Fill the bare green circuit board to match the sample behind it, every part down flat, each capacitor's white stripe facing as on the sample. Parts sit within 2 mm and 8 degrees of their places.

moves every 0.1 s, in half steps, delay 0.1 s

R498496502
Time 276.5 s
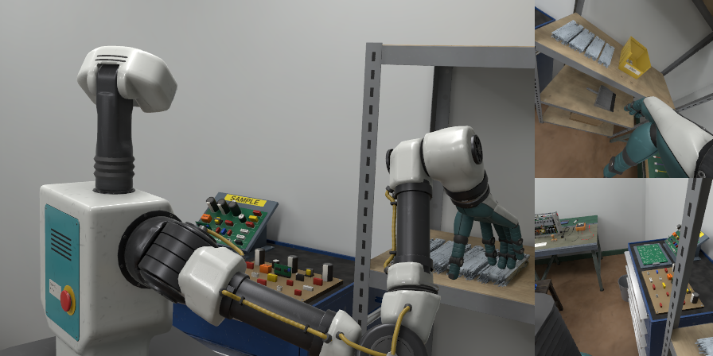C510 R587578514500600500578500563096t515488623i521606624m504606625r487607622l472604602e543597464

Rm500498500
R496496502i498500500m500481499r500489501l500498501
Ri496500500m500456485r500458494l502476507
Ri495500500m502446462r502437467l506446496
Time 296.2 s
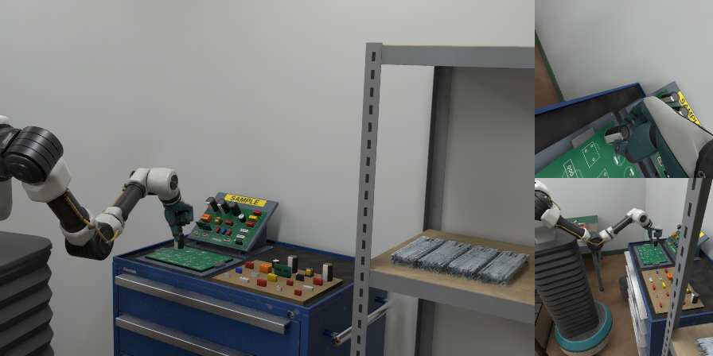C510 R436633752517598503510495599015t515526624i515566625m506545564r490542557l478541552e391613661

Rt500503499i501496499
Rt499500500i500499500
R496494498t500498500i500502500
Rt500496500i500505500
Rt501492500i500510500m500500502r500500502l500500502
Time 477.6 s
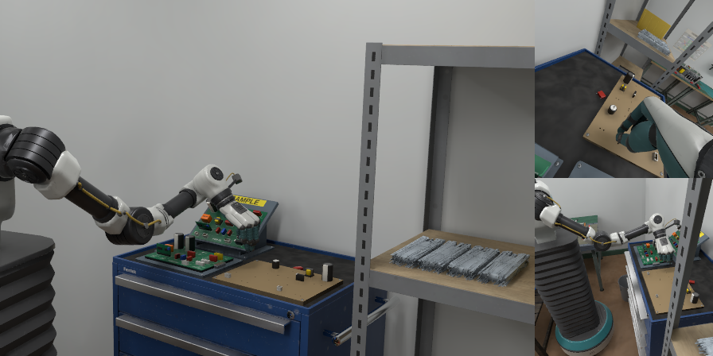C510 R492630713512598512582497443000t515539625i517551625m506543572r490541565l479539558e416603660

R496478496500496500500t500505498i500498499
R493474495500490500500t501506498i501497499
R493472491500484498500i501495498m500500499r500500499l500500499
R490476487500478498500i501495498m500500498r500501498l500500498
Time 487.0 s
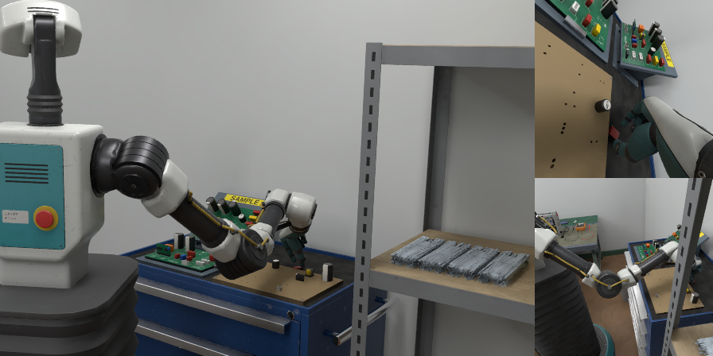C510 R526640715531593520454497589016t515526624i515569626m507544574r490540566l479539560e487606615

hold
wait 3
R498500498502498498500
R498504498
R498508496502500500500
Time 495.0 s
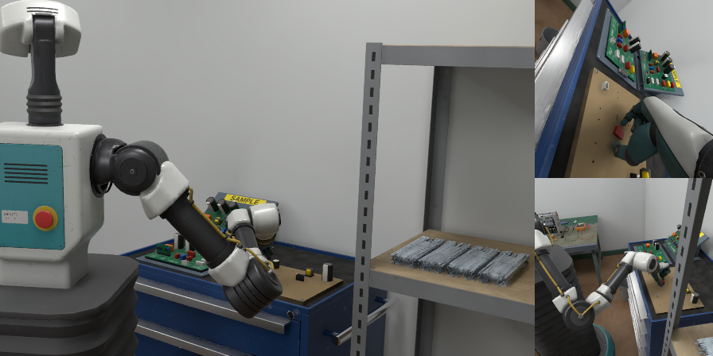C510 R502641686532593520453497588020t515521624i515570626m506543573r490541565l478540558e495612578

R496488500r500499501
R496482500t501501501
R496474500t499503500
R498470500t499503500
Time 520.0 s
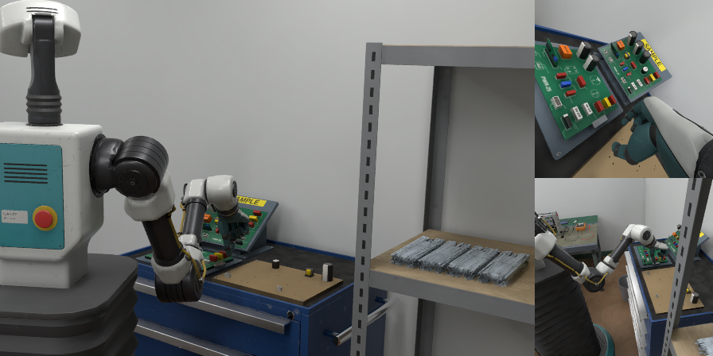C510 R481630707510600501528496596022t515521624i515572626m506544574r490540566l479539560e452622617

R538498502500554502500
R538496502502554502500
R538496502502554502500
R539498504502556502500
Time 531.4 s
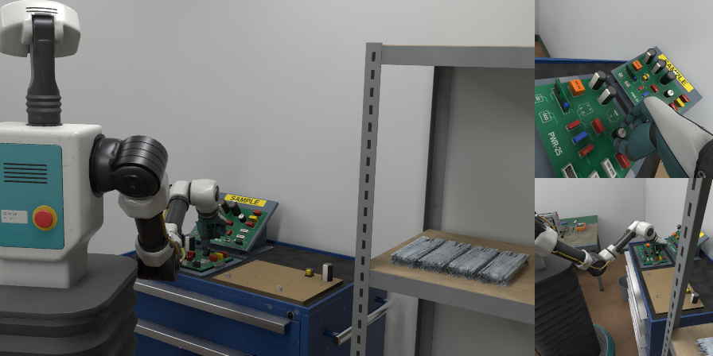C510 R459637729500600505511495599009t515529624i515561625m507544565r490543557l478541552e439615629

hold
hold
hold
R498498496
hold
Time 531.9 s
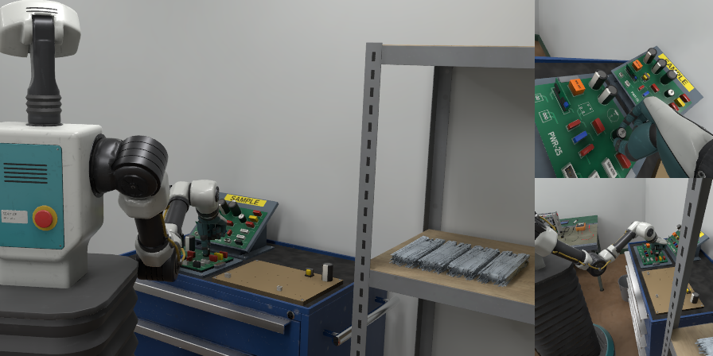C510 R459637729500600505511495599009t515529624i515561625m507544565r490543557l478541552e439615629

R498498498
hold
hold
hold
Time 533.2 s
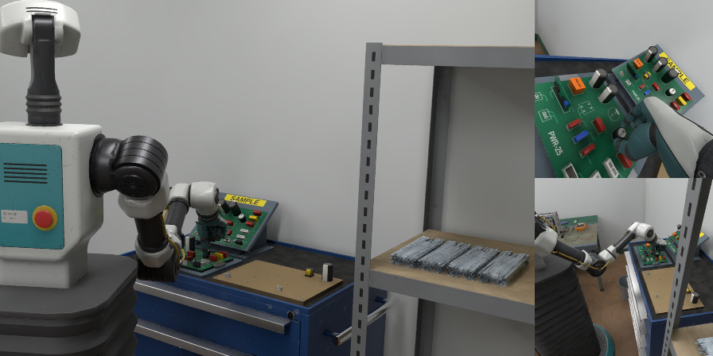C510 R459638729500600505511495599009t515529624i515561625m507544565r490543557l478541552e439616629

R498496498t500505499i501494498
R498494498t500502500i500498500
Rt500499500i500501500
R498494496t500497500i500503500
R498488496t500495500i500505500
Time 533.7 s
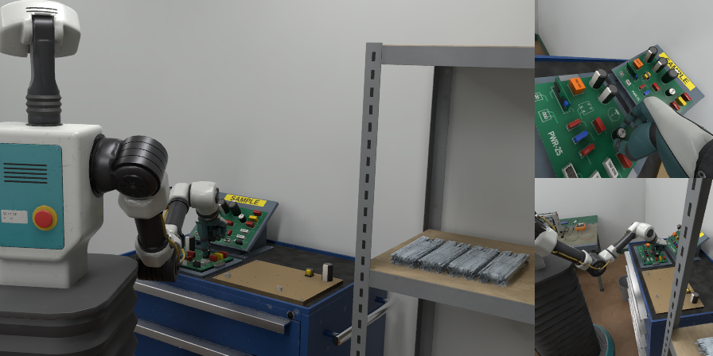C510 R459638729500600505511495599011t515527625i515563626m507544565r490543557l478541552e439616629

R500480496t500488500i499514500m500499503r500500503l500500502
R506470495500504498500t500492500m500498504r500500504l500499503
R517464490500510498500i500508500m500500506r500500504l500499503
R532464480500520496500m500500506r500497504l501497504
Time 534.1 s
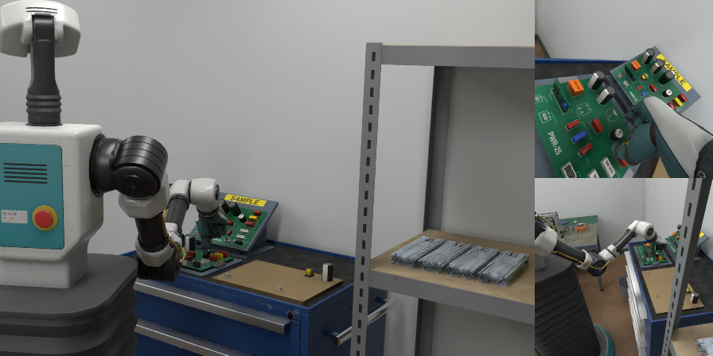C510 R461634728501600505513495599027t515518624i515576626m507543568r490542560l478541554e439615630

R547466473499528494500m500501505r500498504l501498503
R561472467497534492500l501499503
R570478462497538490500r500500502
R578484459495542491500
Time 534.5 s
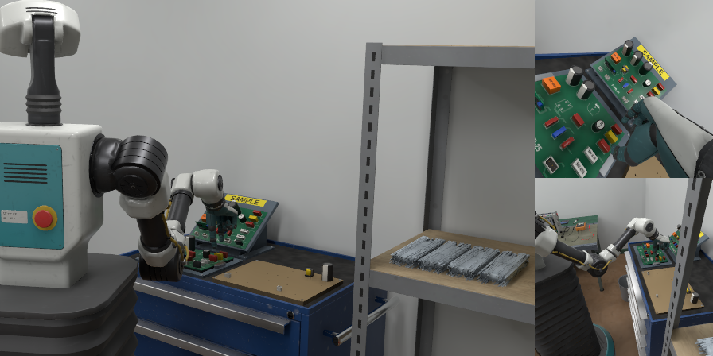C510 R472628722506600503533495594028t515517624i515577626m506544574r490540565l479538558e443616629

R578488459495542491500l500501501
R580488459493544491500
R580492459493544491500
R580492461493544493500
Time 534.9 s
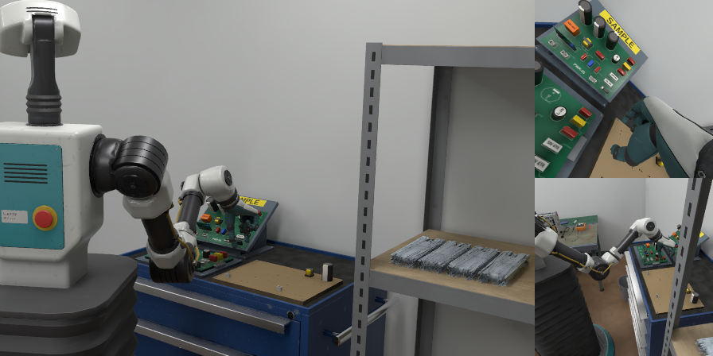C510 R491626713512599495564496577028t515517624i515577626m506544574r490540566l479539559e450615628

R580494461493544493500
R582496459491544493500
R582498459491544493500
R580496461491544495500
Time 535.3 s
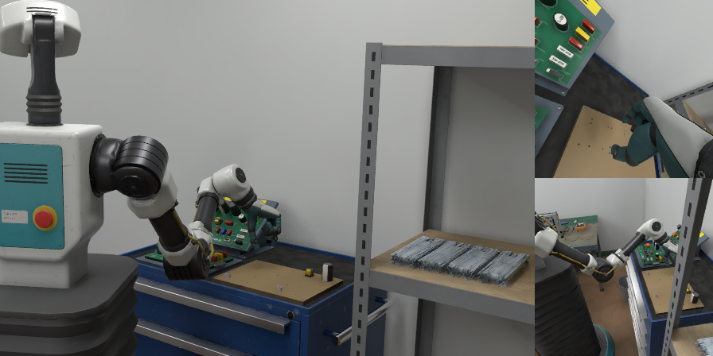C510 R507626705514598487582496557028t515517624i515577626m506544574r490540566l479539559e459613629

R580498461491544495500
R582498461489542495500
R582500459490542497500
R578500461490542497500
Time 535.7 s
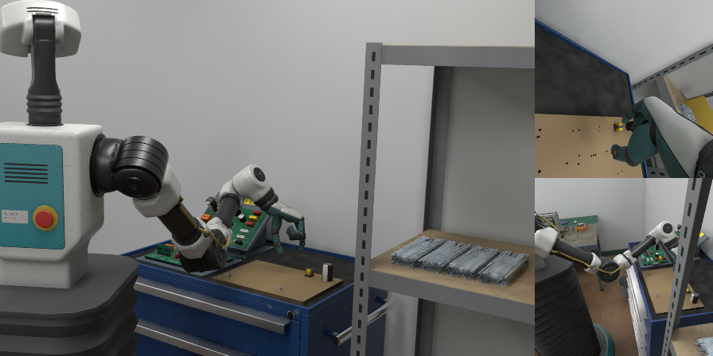C510 R526627696510596475597497525028t515517624i515577626m506544574r490540566l479539559e468606631

R574502461490540497500
R565504467492534499500
R555506472494530499500
R542508477496522498500
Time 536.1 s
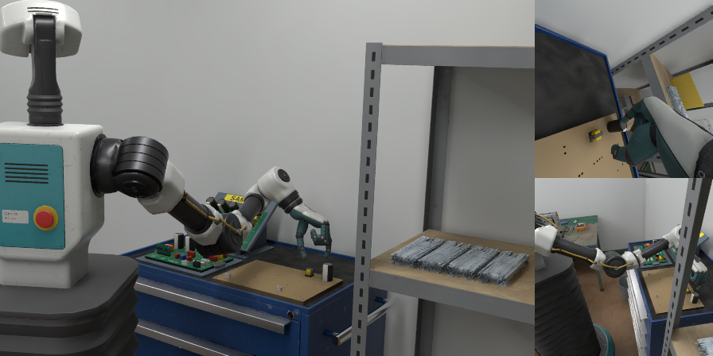C510 R539628689503595468600497502028t515517624i515577626m506544574r490540566l479539559e475597636

R528508485498514498500
R513508490498508500500
R502506496
hold
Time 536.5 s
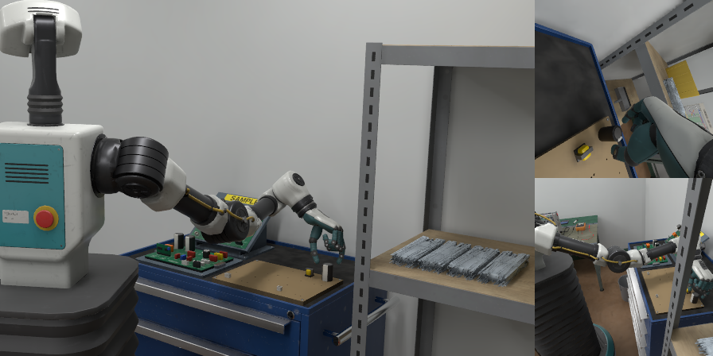C510 R545631687500594465600497492028t515517624i515577626m506544574r490540566l479539559e476593637

hold
hold
R498508496t500505500i500494500
R498518496
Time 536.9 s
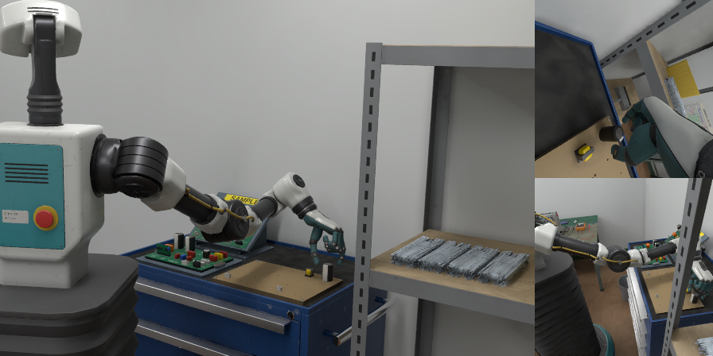C510 R545632687500594465600497492026t515518624i515575626m507544574r490540566l479539559e476593637

R496516498t500505500i500494500
R496506498t500504500i500494500
Rt500504500i500493500
Rt500504500i500493500
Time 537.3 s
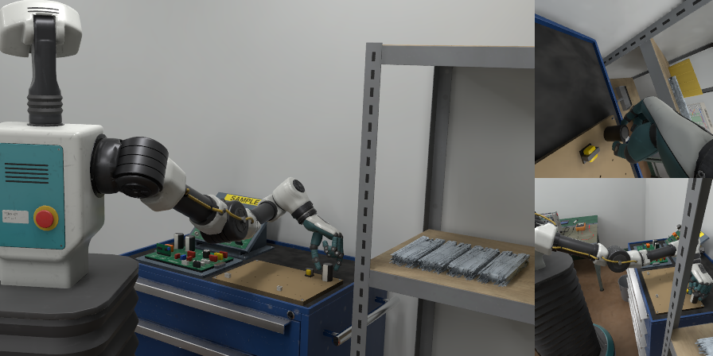C510 R545635687500594465600497492016t515524625i515567626m507544574r490540566l479539559e476593637

Rt500502500i500498500
Rt500505499i500494498
Rt500508498i501492497m500500497r500500497l500500497
R498494498
R498488498t500509498i501492498m500500497r500500497
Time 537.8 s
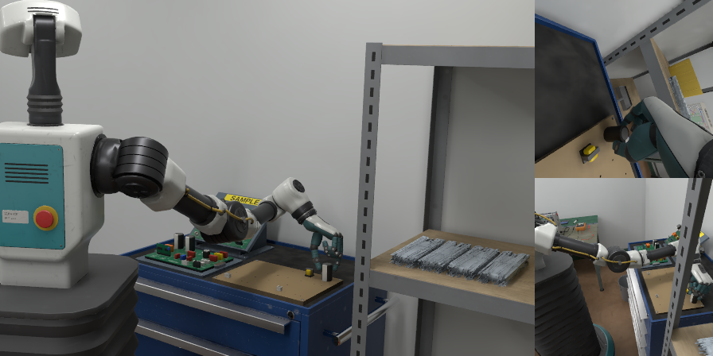C510 R545635687500594465600497492015t515524624i515565625m507544572r490540564l479539558e476593637

R496478498t501509498m500500497r500500497l501501498
R490470501502494500500m500500497l501501498
R481466506500484500500i501491498m500500497r500500497l500501498
R469468512500474500500
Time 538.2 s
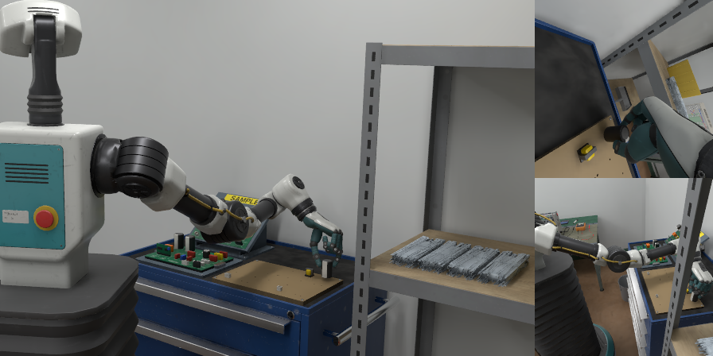C510 R544631687501594466600497495015t515525624i515565625m507544569r491540561l479540555e476595636

R460472517500466500500m500500497r499501498l500500498
R452478522500458500500
R446480524500450500500
R443484527500448500500m500500499r500501499l500501499
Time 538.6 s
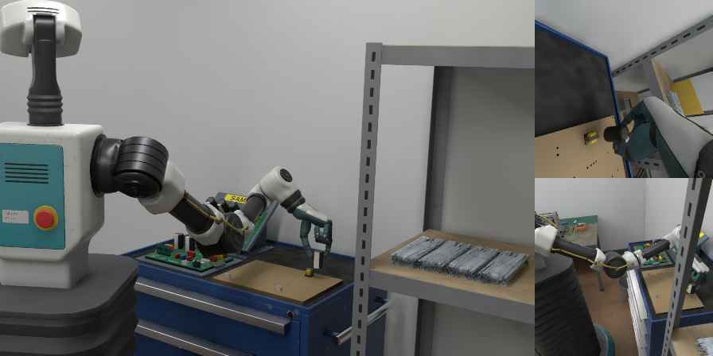C510 R535626693512594468596497526015t515525624i515565626m507544565r490541558l479540553e472603632

R443486527500448500500
R441488527500446500500
R441490527502446500500
R443492527502446500500
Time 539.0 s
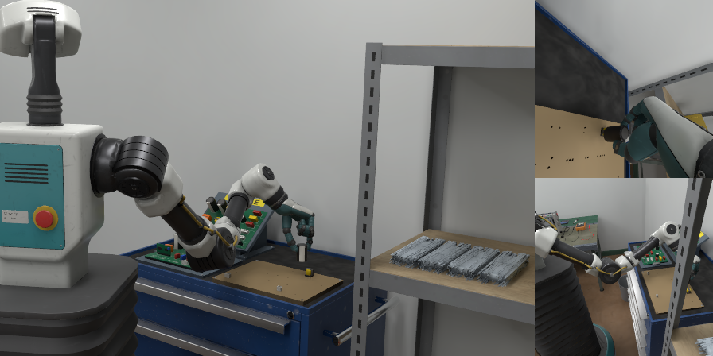C510 R525624698522594474582497557015t515525624i515565626m507544565r490542558l478541552e467610627

R443492527500446500500
R443492527500446500500
R443494527500446500500
R443494527500446500500
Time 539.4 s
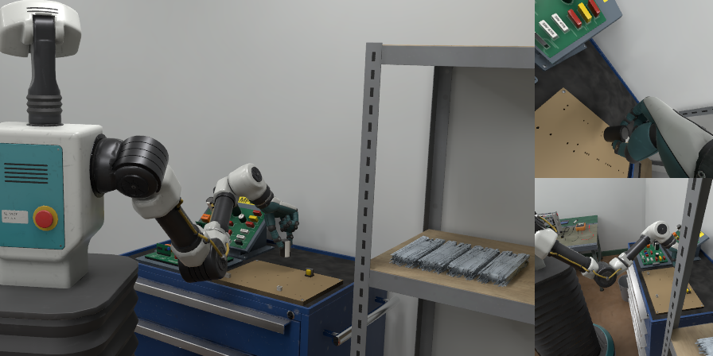C510 R512623705532594486550496587015t515525624i515565626m507544565r490542558l478541552e464614624

R443494527500448500500
R443496527500446502500
R443496527500446502500
R445494526502446500500
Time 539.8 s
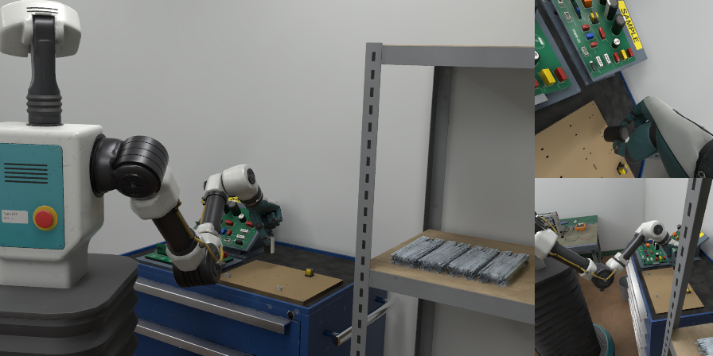C510 R500623712534594498513497599015t515525624i515565626m507544565r490542558l478541552e462616623

R444496524502446500500
R444498524500446500500
R447496526500448502500
R447496526500446502500
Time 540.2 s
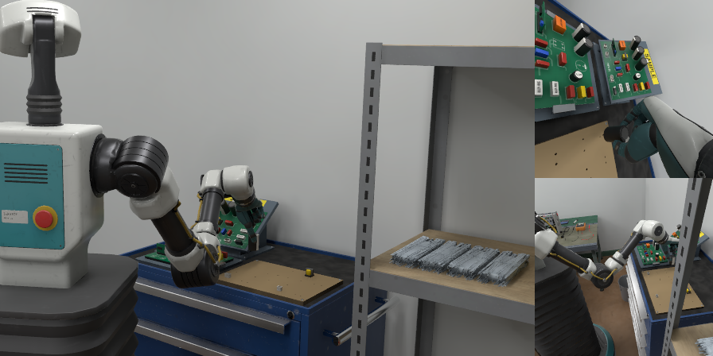C510 R491623717533594510479497598015t515525624i515565626m507544565r490542558l478541552e461616624

R447498526500446500500
R447500526500446500500
R445498526500446502500
R447500526500446502500
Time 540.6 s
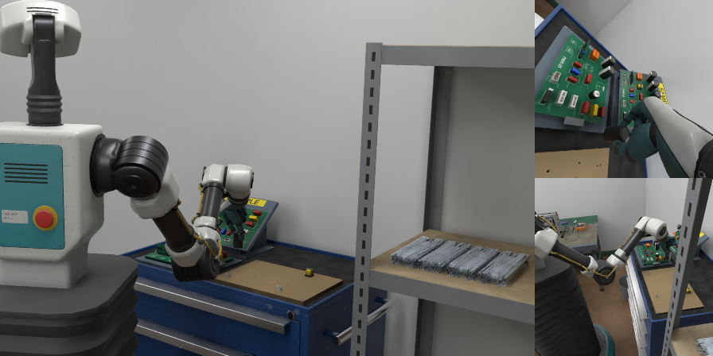C510 R479623724527594522443497582015t515525624i515565626m507544565r490542558l478541552e461612628

R447500526500446500500
R447502526502446500500
R447502526500446500500
R451504526500448500500
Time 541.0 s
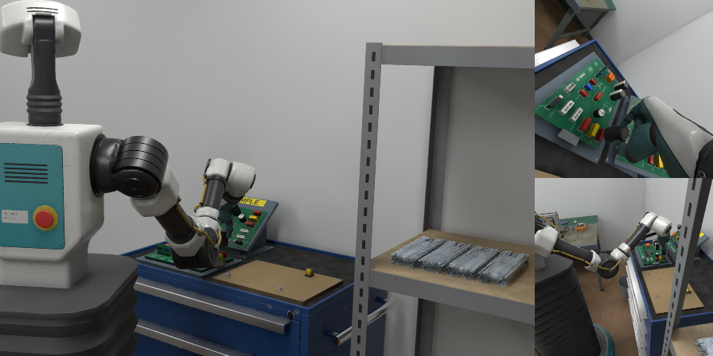C510 R467625731515594531413497550015t515525624i515565626m507544565r490542558l478541552e459605636

R451506526500450500500
R456510523500456502500
R462510520500462502500
R471512513500470500500t499508498r500501500
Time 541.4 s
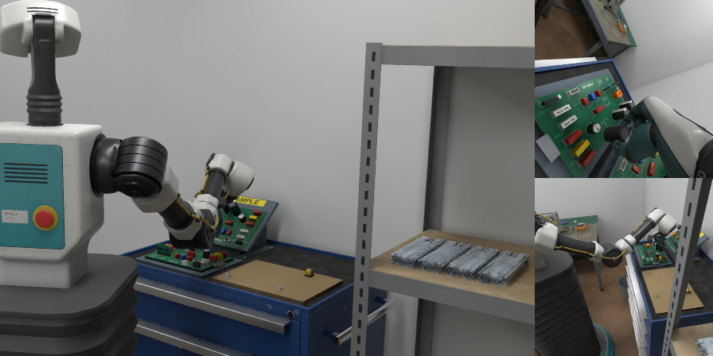C510 R459627736504594534403496523015t515525624i515565626m507544565r490542558l478541552e456595645

R477512509502478500500
R486512504502488500500
R492510501500494500500
R496506498
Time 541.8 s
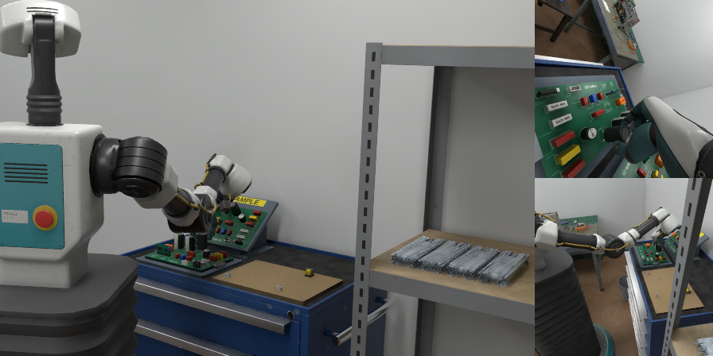C510 R454631738499594534400496509015t514525624i515565625m507544565r490542558l478541552e455590648

R496500498
Rt502509499
hold
hold
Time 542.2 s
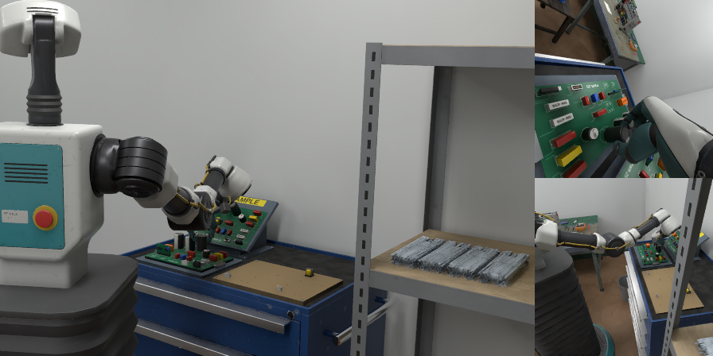C510 R454631738499594534400496508015t514525624i515565625m507544565r490542558l478541552e455590648

hold
hold
R496500498500506500500
R494502499502510500500
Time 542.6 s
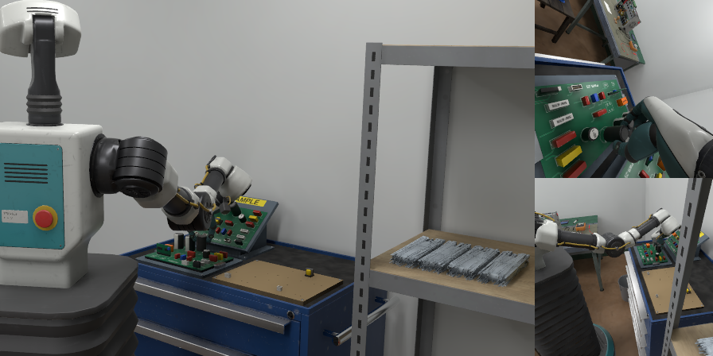C510 R454632739500594534401496510015t515525625i515565626m507544565r490542558l478541552e455590648

R496502496
R498500496
R498498498500502500500
R498498496
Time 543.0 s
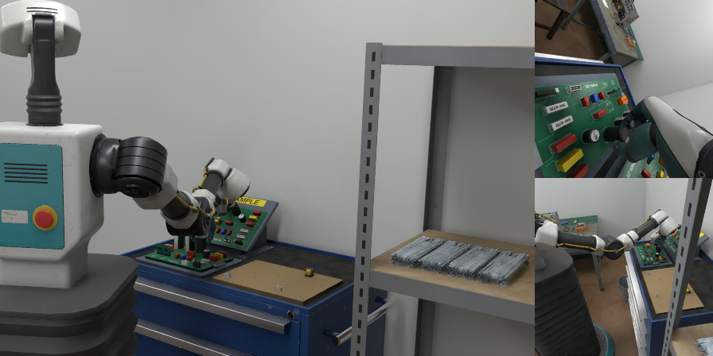C510 R454632738501594535401496513015t515525625i515565626m507544565r490542558l478541552e454592647

hold
R498498498
hold
R498500498
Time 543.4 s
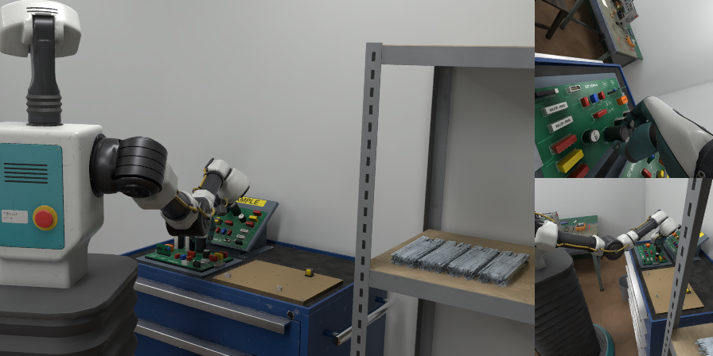C510 R454633738501594535401496513015t515525625i515565625m507544565r490542558l478541552e454593647

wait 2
R498496498
R498492498
hold
R498492496
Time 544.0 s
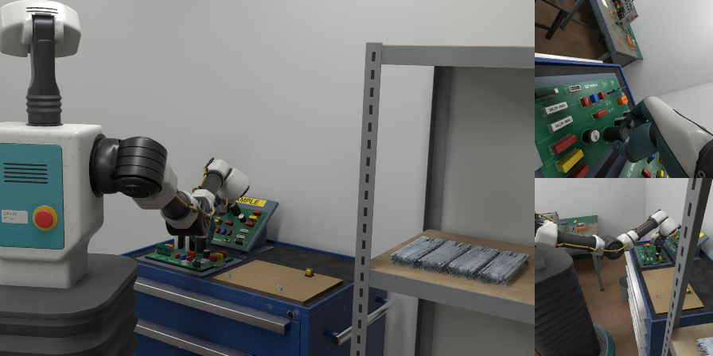C510 R454632738501594535401496513015t515525625i515565626m507544565r490542558l478541552e454592647

R498492496
hold
hold
hold
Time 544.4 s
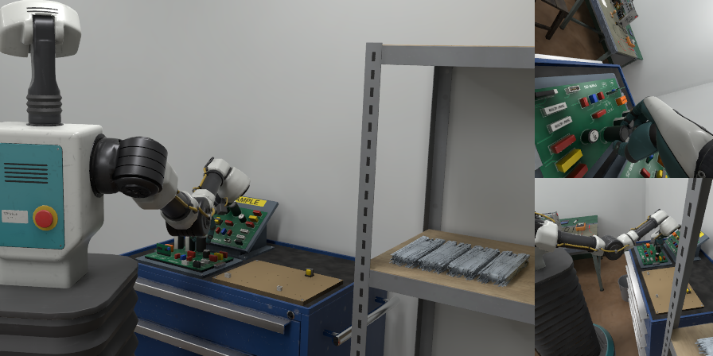C510 R454632738501594535401496513015t515525625i515565626m507544565r490542558l478541552e454593647

hold
R498496498500496496500
R498496496499494494500
R496498498
R496500498500498498500
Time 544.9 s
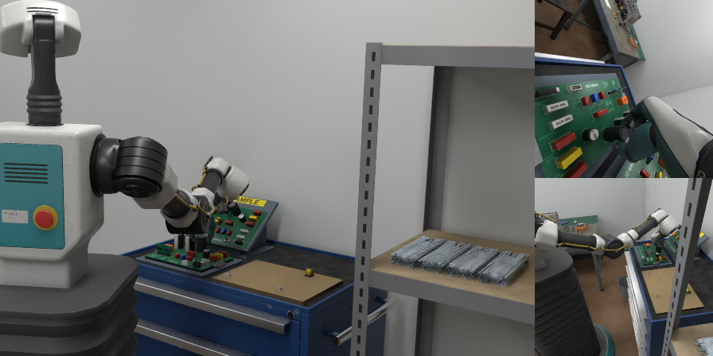C510 R454632738502594534401498511015t515525625i515565626m507544565r490542558l478541552e454591647

R498498496
hold
R500498496
hold
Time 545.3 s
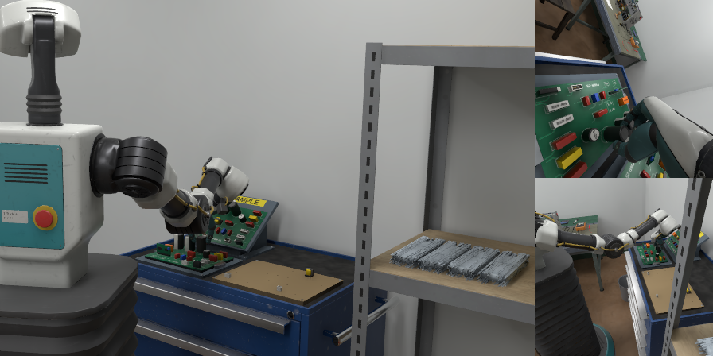C510 R454633738502594534401499510015t515525625i515565626m507544565r490542558l478541552e454591647

R498498498
hold
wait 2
R498500496
R498504496
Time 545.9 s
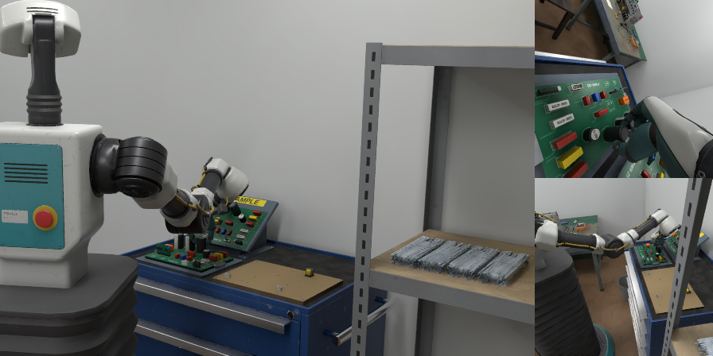C510 R454633738502594534401499510015t515525625i515565626m507544565r490542558l478541552e454591648

hold
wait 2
Rt500505499i501496499
Rt499500500i500499500
Rt500498500i500502500
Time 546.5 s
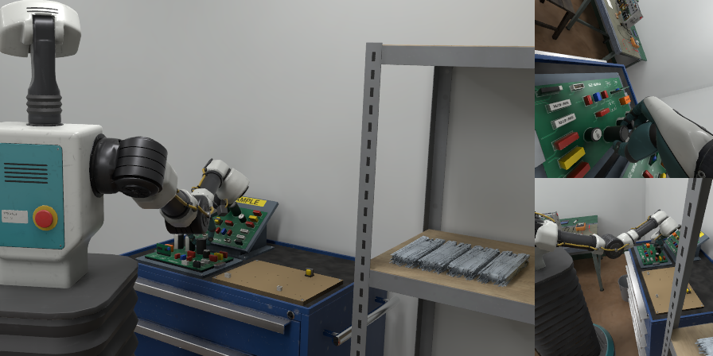C510 R454634738502594534401499510016t515524625i515566626m507544565r490542558l478541552e454592647

Rt500496500i500504500
Rt501495500i500507500m500500502r500500502l500500502
Rt501497500m500499505r500500503l500498504
Rt500500499i500503500m499499507r500498506l500499503
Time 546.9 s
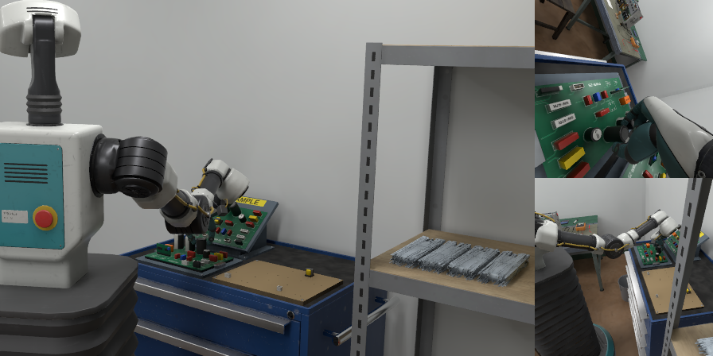C510 R454634738502594534401499510023t515519625i515572626m507544567r490542559l478541554e454592647

Rt500502500m499500506l501498503
Rm500500504l501499503
Rt500501500r500500502
R498492498r500500502l500500502
